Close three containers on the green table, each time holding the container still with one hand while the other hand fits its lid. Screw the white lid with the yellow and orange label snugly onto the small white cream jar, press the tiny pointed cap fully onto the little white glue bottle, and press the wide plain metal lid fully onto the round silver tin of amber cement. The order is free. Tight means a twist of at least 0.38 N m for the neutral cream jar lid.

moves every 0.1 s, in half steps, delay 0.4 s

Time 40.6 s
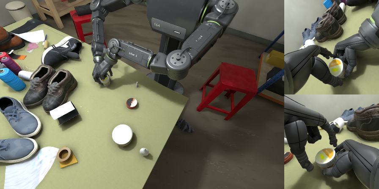C556 R449651376560556443431501428028t513510605i513562605m505538552r492536547l481535543e434600487 L451642376500600500587500550068t512500604i520422606m504417605r492467555l482467550e536592351

hold
Lt501497500i500502500m500503500
Lt501491500i500507500m500509500
Lt500488500i500510500m500512500
Lt500488500i500510500m500512500
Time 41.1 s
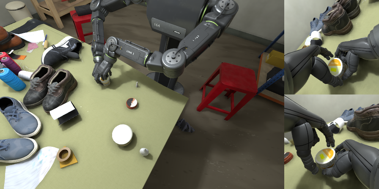C556 R449651376560556443431501428028t513510605i513562605m505538552r492536547l481535543e434600487 L450643376500600501572500570066t512500604i520422606m505422605r492467555l482467550e534593354

Lt500489500i500510500m500512500
Lt500499500i499500500m500501500
Lt500491499i499502499m500504498r500500499l500500499
Lt501483498i499506499m500507497r500500497l500500498
L503500501500504500500t501479497i499509499m500510497
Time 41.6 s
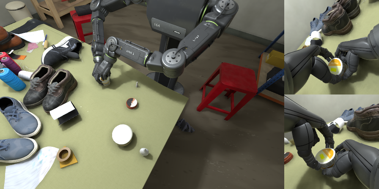C556 R449651376560556443431501428028t513510605i513562605m505538552r492536547l481535543e434600488 L450643376500600500572500570048t513491605i520430606m505431606r492467555l482467550e534593354

L503502501500520500500t501481497l501500498
L503504501500542500500t501480497i499511499m500512498r500500498l501500498e518490476
L503504501500566500500r500500498
L503504501500586500500r500500498l500500498e541502463
L503502501500598500500
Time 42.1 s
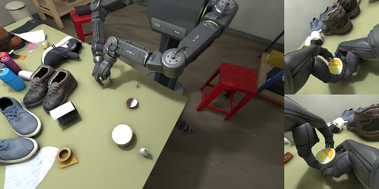C556 R449651376560556443431501428028t513510605i513562605m505538552r492536547l481535543e434600487 L450643376500600500572500570047t513490605i520431605m505431605r492467554l482467549e534593354

L503502501501604502500i499510499r500500498l500500498
L504502500501604502500
L503502498501604502500
L503502498501604502500t500480497r500499498l500499499
L502502499501604502500
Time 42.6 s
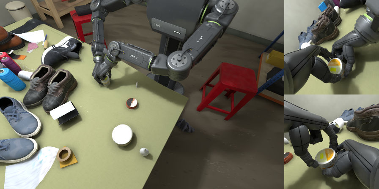C556 R449651376560556443431501428028t513510605i513562605m505538552r492536547l481535543e434600488 L450644376501600500594499534046t513490605i520431605m505431605r492467551l482467546e539592349

L503504501502606503500
L501504502502604503500e466512533
L503502501501594502500
L503502501501576502500
L504502502503550501500
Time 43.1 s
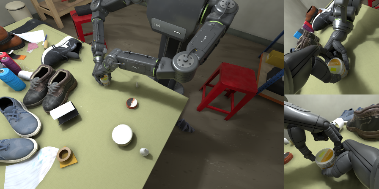C556 R449651376560556443431501428028t514510605i513562605m505538552r492536547l481535543e434601488 L451644376501600499594499466046t513490605i520431605m504432605r492466548l482466544e542589345

L504502502503528501500
hold
hold
hold
hold
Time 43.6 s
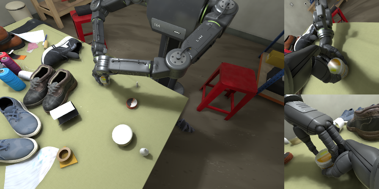C556 R449651376560556443431501428028t513510605i513562605m505538552r492536547l481535543e434601488 L450644376500600500560500420046t513490605i520431605m505431605r492466548l482466544e536591351

hold
hold
hold
hold
hold
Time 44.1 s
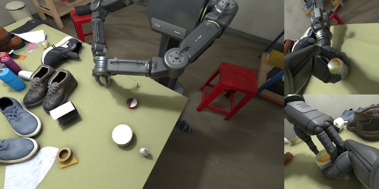C556 R449651376560556443431500428028t513510605i513562605m505538552r492536547l481535543e434601488 L450644376500600500556501417046t513490605i520431605m505431605r492466548l482466544e535591352

hold
hold
Lt499488499i500506500m500507499r500499500
Lt500498500i500501500m500501500r500499500
Lt500501500i500499500m500499500r500501500
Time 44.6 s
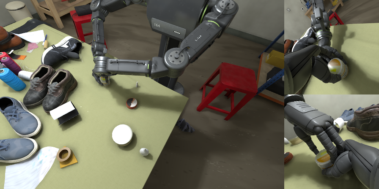C556 R449651376560556443431500428028t513510605i513562605m505538552r492536547l481535543e434600488 L450644376500600500556500417046t513490605i520431605m505431605r492466548l482466544e535591352

Lt500501500i500498500m500498500r500501500
Lt500502500i500498500m500498500
Lt500502500i500497500m500497500
L503500501t500507500i500493500m500493500r500500501l500500501
Lt500507500i500493500m500490500r500500503
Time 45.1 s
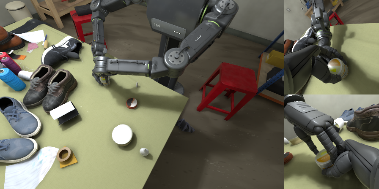C556 R449651376560556443431500428028t513510605i513562605m505538552r492536547l481535543e434600488 L450644376500600500556501417048t513492605i520431605m505430606r492465548l482466544e535591352

Lm500490500r500501503l500501504
Lt500502500i500496500m501490500r500500505l500500503
L501494502500490500500l500500502
L501486502500466500500i500497499m501491499l500500501
L501478502500438500500m500491499r500500502l501501503
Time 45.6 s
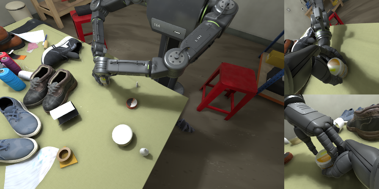C556 R449651376560556443431501428028t513510605i513562605m505538552r492536547l481535543e434600488 L450644376500600501556501417057t512496605i520426606m505427605r492466549l482466544e535591352

L503480501500406500500
L504486502500386500500i500499500l500500501e533454456
L502492503501372502500i500501500m498498500l500500501
L500496504502366503500
L500496504502362503500m497498500
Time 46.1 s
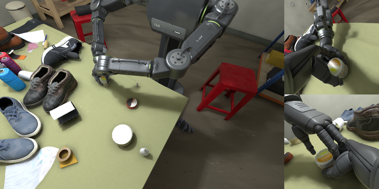C556 R448651376560556443431501428028t513510605i513562605m505538552r492536547l481535543e434600488 L450643376500600500567500426067t512500605i520421605m506418605r492467554l482467548e537590350

L498500501500364504500e476542534
L497504499498376505500m498499501
L499510498498396504500m500502501
L500510500498430504500m501504501
Lm501504500
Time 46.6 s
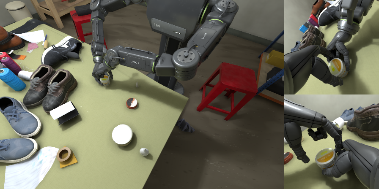C556 R448651376560556443431501428028t513510605i513562605m505538552r492536547l481535543e434600487 L451642376502600500600498497067t512500605i520421605m506419605r492467555l482467550e541584344

L503502501498484501500
L502500499
hold
hold
Lt500498500i500505501m500503500
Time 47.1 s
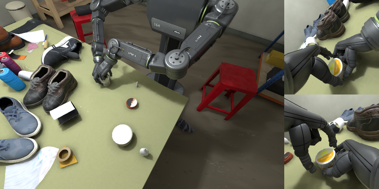C556 R449651376560556443431501428028t513510605i513562605m505538552r492536547l481535543e434600487 L450643376500600501582500557066t512500605i520422605m505421606r492467555l482467550e536592352

Lt500492500i500511501m500509500
Lt500489500i500513500m500512500
Lt500489500i500510500m500512500
Lt500490500i500499500m500512500
Lt500494500i499503500m500503499l500500499
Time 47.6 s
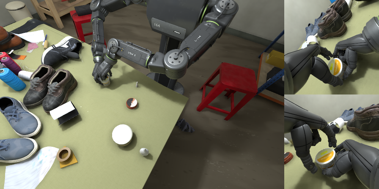C556 R449651376560556443431501428028t513510605i513562605m505538552r492536547l481535543e434600487 L450644376500600500581500559064t512499605i520422605m505422605r492467555l482467550e536592352

Lt501481497i499510498m500508497r500499498l500500498
Lt502470493i499517497m500515495r500500497
L503500501500504500500t502468492i499517497m499516495l501500498
L503502501500520500500t502467491i498519497m499519495r500500498l501499498
L503504501500542500500r500500498
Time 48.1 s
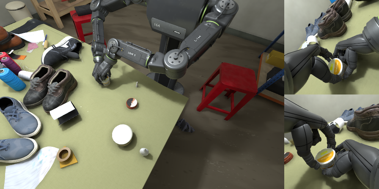C556 R449651376560556443431501428028t513510605i513562605m505538552r492536547l481535543e434600488 L450644376500600500581500559048t513492605i520431606m505432606r492467555l482467550e536592352

L504504500500568500500i498520496r500500498l500500498e534510474
L504502500500586500500r500500498l500500498
L504502500500598500500
L503502501500604500500t502465490i498521496m501520495r500500498l500500498
L502502499501606502500
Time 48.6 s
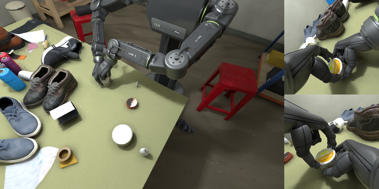C556 R449651376560556443431501428028t513510605i513562605m505538552r492536547l481535543e434600488 L450644376500600500585500552045t513490605i520432605m504432605r492466552l483467547e537592351

L502502499501602502500
L502502499502592503500m501520494r499499499l500499499
L503502501501576502500
L503502501501550502500
L503502501
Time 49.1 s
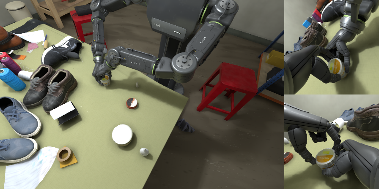C556 R449651376560556443431501428028t513510605i513562605m505538552r492536547l481535543e434600488 L450644376501600500600499493044t513490605i521433605m504432606r492467549l482467544e542590346

Li497520496r500499499l500499499
hold
hold
hold
hold
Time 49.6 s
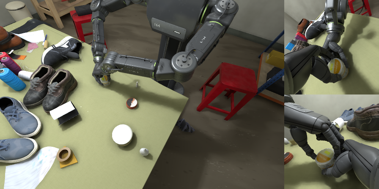C556 R449651376560556443431501428028t514510605i513562605m505538552r492536547l481535543e434601488 L450644376500600500586500449045t514490605i521433605m505433606r491466548l482466544e541590346

hold
L503502501500510500500
L503502501500520500500
L503502501500530500500
L503502501500538500500
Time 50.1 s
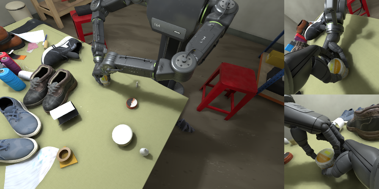C556 R449651376560556443431500428028t514510605i513562605m505538552r492536547l481535543e434601488 L450644376499600500585501448045t514490605i521433605m505433606r492465547l482465543e541590346

L505504502499540498500
L505504502499536498500
hold
L505502502500514500500t496464490i499520496r500499500
hold
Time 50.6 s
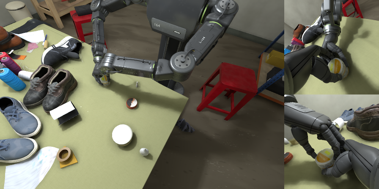C556 R449651376560556443430500428028t514510605i513562605m505538552r492536547l481535543e434601488 L450644376499600500578501438045t516490605i520433605m505433605r492465547l482465543e540591348

hold
hold
Lt495464489m500518495
hold
hold
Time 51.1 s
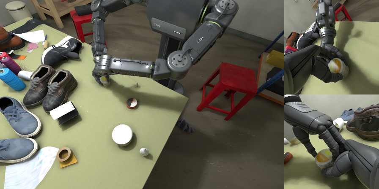C556 R449652376559556442430500428028t515510605i513562605m505538552r492536547l481535543e434601488 L450644376499600500568501427044t517490605i520433605m505434605r492464547l482465543e538592350

Lt494464489
hold
hold
hold
hold
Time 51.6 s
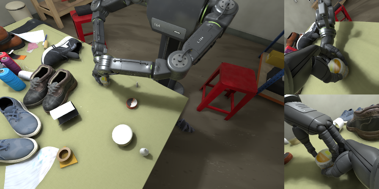C556 R449652376559556442430500428028t515510605i513562605m505538552r492536547l481535543e434601488 L450644376499600500568501427044t516490605i521433605m504434605r492464547l482465543e538592350

hold
Lt494465489i499519496
hold
hold
hold
